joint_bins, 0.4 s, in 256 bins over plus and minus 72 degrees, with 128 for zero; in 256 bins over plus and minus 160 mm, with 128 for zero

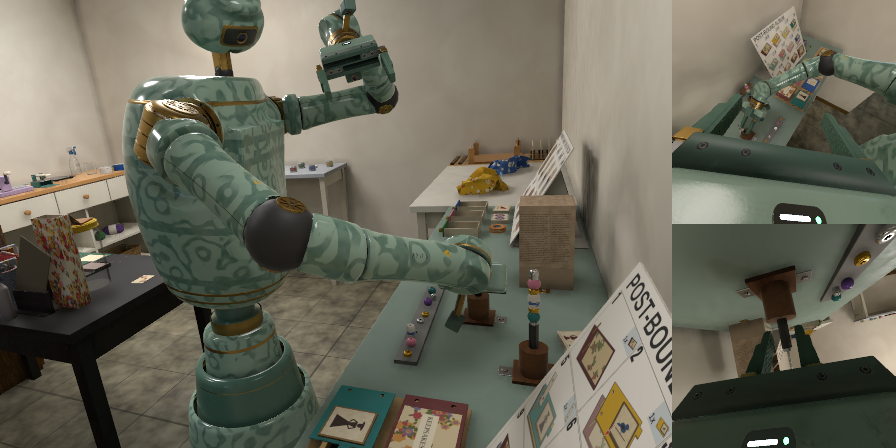R joints 69 40 -86 75 -57 45 88, 561 -105 857, 17 83 -53, -98 21 2, 30. L joints 99 23 -54 126 -123 85 -1, 364 -66 1251, 26 -79 -56, -96 -22 -15, 110. Torso joints 318. Base. Camera 483 -941 1232, -21 94 -27, 98 18 -11

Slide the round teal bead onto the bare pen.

128 130 128 130 128 128 128 71 128 128 128 128 128 128 128 255 128 128 128 128
